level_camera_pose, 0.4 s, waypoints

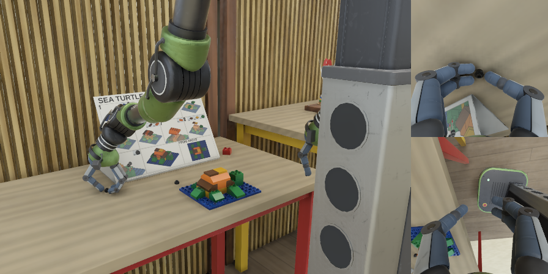R 308 361 888, 0 100 -1, 56 -1 -83, 42, tips 0 -30 145, 12 30 147, -12 29 146. L -307 437 955, -1 100 0, -100 -1 8, 16, tips 0 17 129, 12 -16 131, -12 -16 131. Base. Camera 438, 0 27 96, 100 1 0
R577590472500600499556499417042t500500500i500500500m500500500 L423609489499600500400499508016t500500500i500500500m500500500 B500500500

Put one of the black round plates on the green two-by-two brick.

R577590472500600499556499417043 L423609488500600500400500508001t500494500i500509500m500509500
